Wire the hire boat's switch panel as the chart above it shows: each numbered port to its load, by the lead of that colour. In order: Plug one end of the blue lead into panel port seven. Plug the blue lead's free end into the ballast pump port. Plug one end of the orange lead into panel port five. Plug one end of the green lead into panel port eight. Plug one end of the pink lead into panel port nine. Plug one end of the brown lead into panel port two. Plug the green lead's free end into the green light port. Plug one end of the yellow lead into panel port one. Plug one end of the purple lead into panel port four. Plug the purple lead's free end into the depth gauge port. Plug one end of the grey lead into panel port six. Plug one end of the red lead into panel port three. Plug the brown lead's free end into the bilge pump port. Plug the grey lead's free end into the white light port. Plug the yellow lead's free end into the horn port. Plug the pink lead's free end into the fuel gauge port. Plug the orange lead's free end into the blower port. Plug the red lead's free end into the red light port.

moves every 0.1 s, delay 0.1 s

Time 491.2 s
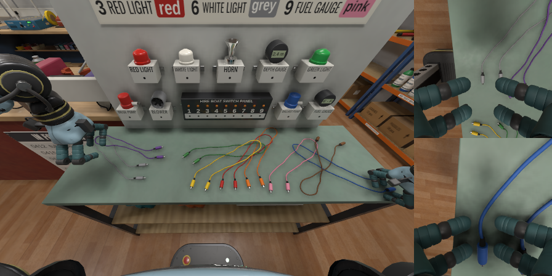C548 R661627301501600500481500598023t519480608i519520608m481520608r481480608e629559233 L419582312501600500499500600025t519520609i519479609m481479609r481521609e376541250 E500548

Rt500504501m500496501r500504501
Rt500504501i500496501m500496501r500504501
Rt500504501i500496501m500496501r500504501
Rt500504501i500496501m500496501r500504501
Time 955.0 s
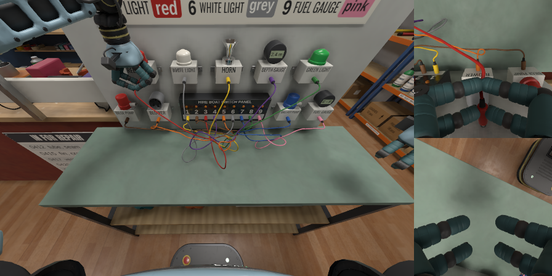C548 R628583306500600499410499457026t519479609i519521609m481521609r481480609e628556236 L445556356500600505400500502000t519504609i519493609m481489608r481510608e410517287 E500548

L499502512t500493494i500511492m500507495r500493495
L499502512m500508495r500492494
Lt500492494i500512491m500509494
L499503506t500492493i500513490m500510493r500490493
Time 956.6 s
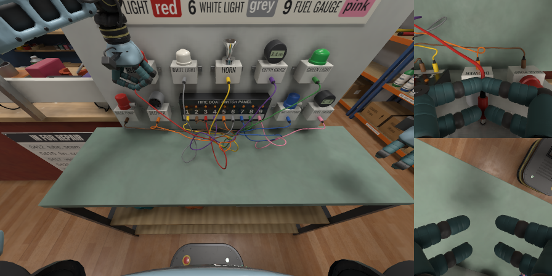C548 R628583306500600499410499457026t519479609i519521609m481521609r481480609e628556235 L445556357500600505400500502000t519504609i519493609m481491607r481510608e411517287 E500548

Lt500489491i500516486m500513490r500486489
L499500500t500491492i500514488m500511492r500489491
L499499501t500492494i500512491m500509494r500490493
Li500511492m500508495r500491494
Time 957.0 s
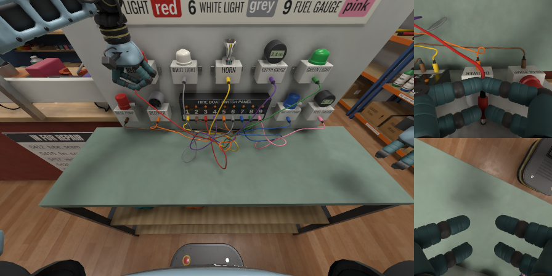C548 R628583306500600499410499457026t519479609i519521609m481521609r481480609e628556235 L445556357500600505400500502000t519504609i519493609m481491607r481510608e411517287 E500548

L499498501t500493494i500510492m500507495r500492494
L499498501t500493495m500506496r500493495
L499497501i500510493
Lt500494495
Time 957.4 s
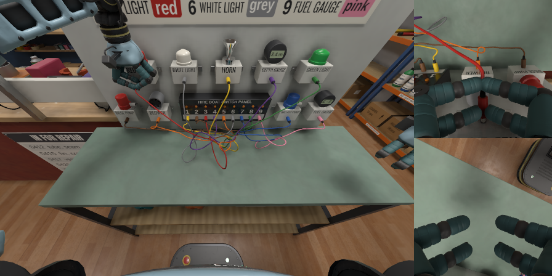C548 R628583306500600499410499457026t519479609i519521609m481521609r481480609e628556235 L446556357500600505400500502000t519504610i519493610m481491607r481510608e411517288 E500548

L499498501i500509493
Lt500495497i500507496m500500501r500499499
Lt500496497i500506496m500498502r500500501
hold
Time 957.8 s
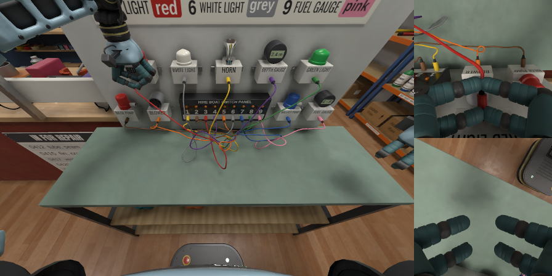C548 R628583306500600499410499457026t519479609i519521609m481521609r481480609e628556235 L445555357500600505400500502000t519504610i519492610m481494605r481507606e412517288 E500548

hold
L499501496
L499502491
L499505481
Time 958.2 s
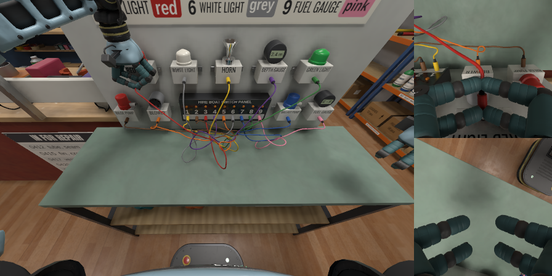C548 R628583306500600499410499457026t519479609i519521609m481521609r481480609e628556235 L445555357500600505400500502000t519504610i519492610m481493606r481507607e412517288 E500548

L498509471499501500500
L497517457498502500500t500496497i500507496m500501500r500499499e470501478
L496525447497504500500t500495497i500507495m500502499r500498499
L495531441497504499500t500496496i500508494m500503498r500498498
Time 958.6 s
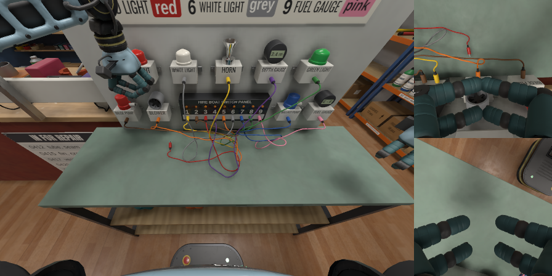C548 R628583306500600499410499457026t519479609i519521609m481521609r481480609e628556235 L445559347499600505400499504000t519504610i519493610m481492607r481507607e405517282 E500548

L495535441496505499500r500497498
L495544449496504499500t500495496i500509494m500503498
L496553461497504500500t500496497i500507495m500501499r500499499
L496564474498503500500t500499499i500503498m500498501r500502501
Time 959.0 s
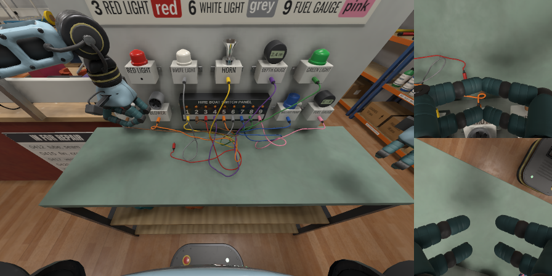C548 R628583306500600499410499457026t519479609i519521609m481521609r481480609e629556235 L444572329500600502400500509000t519504609i519493609m481494606r481506606e392521273 E500548

L497570483498503500500t500500499e489521499
L497572489i500502498
L497568491499502499500m500499501
L498560493e496524507
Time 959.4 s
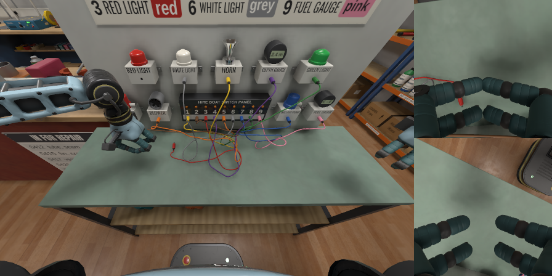C548 R628583306500600499410499457026t519479609i519521609m481521609r481480609e629556235 L443593323500600500401500512000t519505609i519493609m481492607r481508607e387529272 E500548

L498551495e497524507
L499540496i500502498
L499529497501500500500t500499499
L499517498t500500499
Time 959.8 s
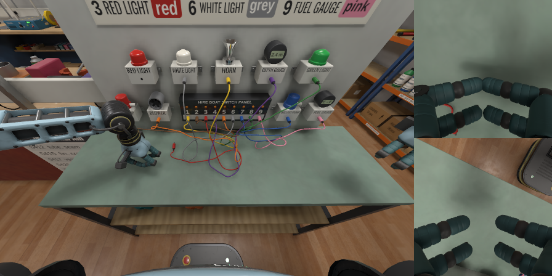C548 R628584306500600499410499457026t519479609i519521609m481521609r481480609e629556235 L443613321500600499401500513000t519505609i519493609m481491608r481508607e386537274 E500548

hold
hold
hold
L504500501i500501499
L509501503500499500500t500503500i500498500m500498501r500503501
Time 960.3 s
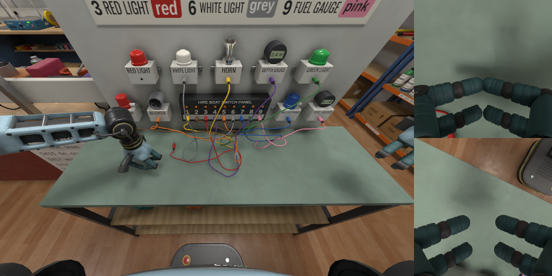C548 R628584306500600499410499457026t519479609i519521609m481521609r481480609e628556235 L443616321500600500401500513000t519506609i519493609m481491608r481508607e386538275 E500548

L517503507500498500500t500509500i500491500m500494501r500507501
L523504510500496500500t500513500i500488500m500491501r500509501
L528506512500496500500m500492501r500508501
L529506513500495500500
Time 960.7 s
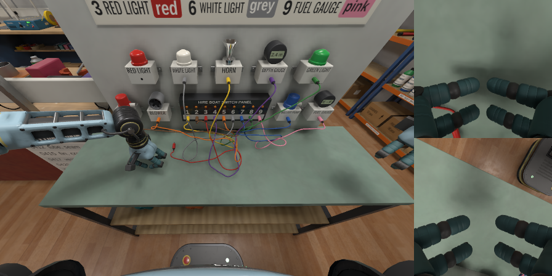C548 R628583306500600499410499457026t519479609i519521609m481521609r481480609e629556235 L447617323500600500401500512007t519511609i519489609m481488608r481512608e390538280 E500548

L526507514501496499500
L521507516501496499500
L516508517501497499500t500499500
L512508517501497499500i500501500
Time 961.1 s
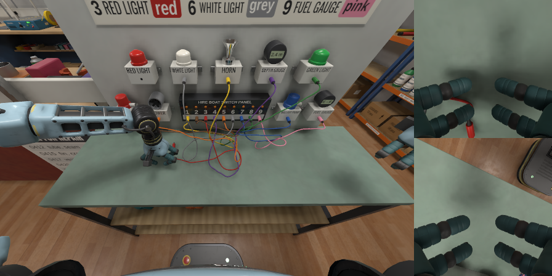C548 R628584306500600499410499457026t519479609i519521609m481521609r481480609e628556235 L457620328500600500400500506023t519520609i519481609m481482609r481518609e398538287 E500548

L508507513
L505505509
L502502505500499500500
hold
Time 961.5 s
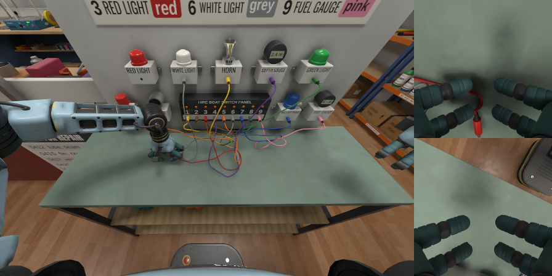C548 R628584306500600499410499457026t519479609i519521609m481521609r481480609e628556235 L460622334500600500400500503021t519519609i519481609m481482609r481518609e402539291 E500548

hold
hold
L499504499501500500500t500495500i500505500m500505500r500495500e502498501
L499508499
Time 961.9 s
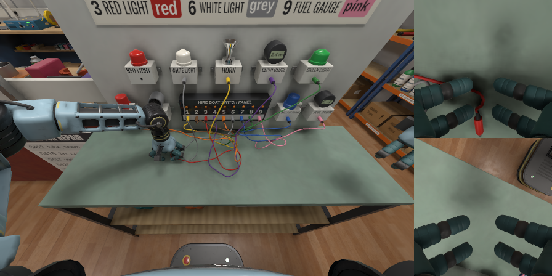C548 R628584306500600499410499457026t519479609i519521609m481521609r481480609e628556235 L461622334500600500400500502021t519518609i519482609m481482609r481518609e403540292 E500548

L499512499m500505500
L499513500t500495500i500505500m500505500r500495500
L499510500t500495500i500505500m500505500r500495500
L499506499m500505500r500495500
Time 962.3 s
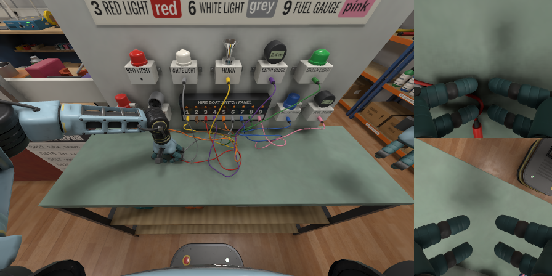C548 R628584306500600499410499457026t519479609i519521609m481521609r481480609e628556235 L461626335500600500400500502010t519513609i519487609m481487609r481513609e404540293 E500548

Lt500495500i500505500m500505500r500495500
Lt500496500i500504500m500505500r500495500
Lt500496501i500504501
Lt500495500i500504500m500505500r500495500
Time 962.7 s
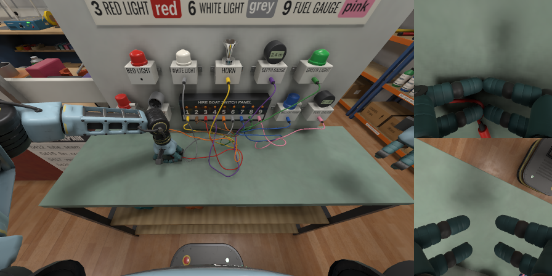C548 R628584306500600499410499457026t519479609i519521609m481521609r481480609e628556235 L461627335500600501400500502000t519507609i519492609m481493609r481508609e404541293 E500548

Lt500495500i500505500m500501500r500499500
Lt500495500i500505500m500500499
Lt500495499i500506499m500500499r500500499
L499502498
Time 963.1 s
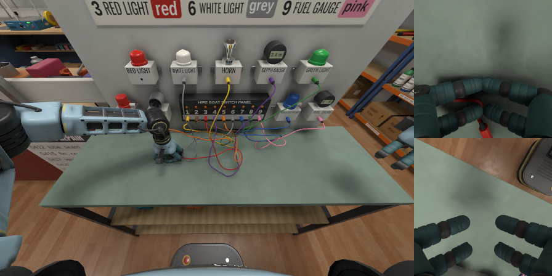C548 R628584306500600499410499457026t519479609i519521609m481521609r481480609e628556235 L461627335500600500400500502000t519504610i519493610m481492610r481508610e404541293 E500548

L497501493501502500500
L496500487501503500500t500497497i500504497m500503498r500497498
L493500478500505500500t500494495i500509493m500508495r500492495
L491500471500506500500t500491492i500513489m500512491r500488491
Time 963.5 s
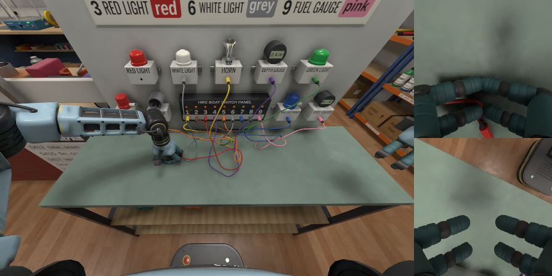C548 R628584306500600499410499457026t519479609i519521609m481521609r481480609e628556235 L460626333500600501400500504000t519504611i519493611m481492610r481508610e403540292 E500548

L490499468500507500500t500490492i500514488m500512490r500487490
L491499468500508500500t500491492
L492500473500507500500t500491492
L494500479500505500500
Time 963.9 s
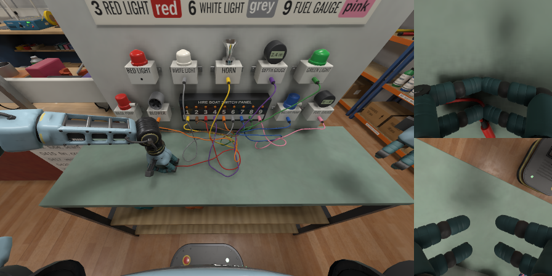C548 R628584306500600499410499457026t519479609i519521609m481521609r481480609e628556235 L457626322500600501401500513000t519503610i519493610m481494609r481506609e397540288 E500548

L496500487
hold
hold
hold
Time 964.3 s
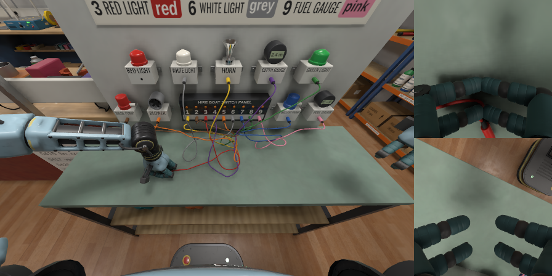C548 R628584306500600499410499457026t519479609i519521609m481521609r481480609e628556235 L456627318500600501401500516000t519503610i519493610m481494609r481506609e394540285 E500548

hold
hold
hold
hold
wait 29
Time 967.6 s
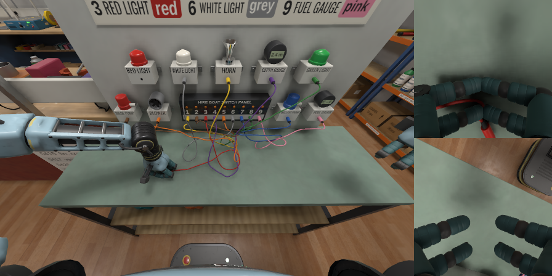C548 R628584306500600499410499457026t519479609i519521609m481521609r481480609e628556235 L456627318500600501401500516000t519503610i519493610m481494609r481506609e394540285 E500548

hold
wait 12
L496500499499505500500
L493500499499509500500
L489500498499517500500
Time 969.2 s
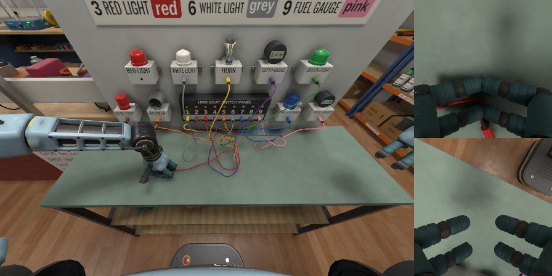C548 R628584306500600499410499457026t519479609i519521609m481521609r481480609e628556235 L456627318500600501402500519000t519503610i519493610m481494609r481506609e394540285 E500548

L486500498499522500500e490507491
L486500498499522500500e490508491
L489500498500517500500
L493500499500510501500
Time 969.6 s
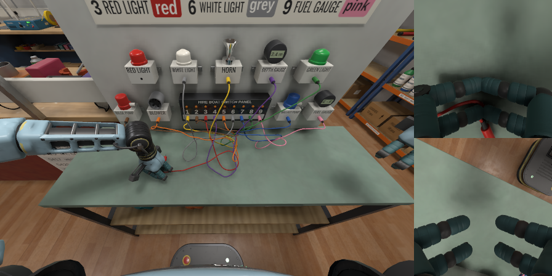C548 R628583306500600499410499457026t519479609i519521609m481521609r481480609e628556235 L452626318500600499409500541000t519503610i519493610m481494609r481506609e391541282 E500548

hold
hold
L499499499500500500500
hold
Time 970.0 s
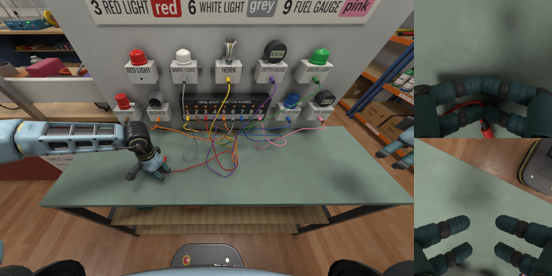C548 R628583306500600499410499457026t519479609i519521609m481521609r481480609e628556235 L451626318499600499411500546000t519503610i519493610m481494609r481506609e391542281 E500548

hold
Lt500493493i500513489m500510491r500490491
Lt500501497i500504494m500502496r500498496
Lt500511499i500491498m500490499r500510499
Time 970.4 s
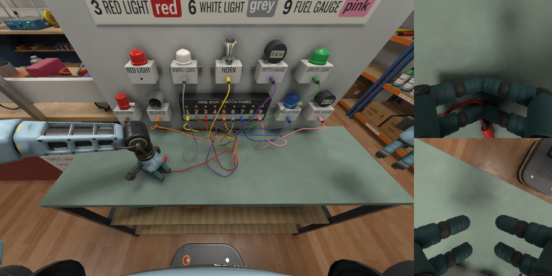C548 R628583306500600499410499457026t519479609i519521609m481521609r481480609e628556235 L451626318499600499411500546000t519503609i519493610m481494609r481506609e391542281 E500548

Lt500515500i500485500m500485501r500515501
Lm500484501r500516501
Lt500509501m500490501r500510501
Lt500505500m500496500r500504500
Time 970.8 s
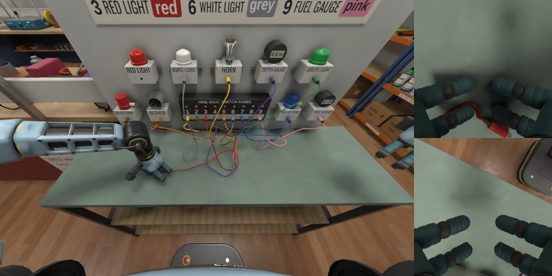C548 R628583306500600499410499457026t519479609i519521609m481521609r481480609e628556235 L451626318499600499411500546018t519517609i519483609m481482609r481518609e391542281 E500548

hold
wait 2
L500499499
L500498499
L500495500500499500500
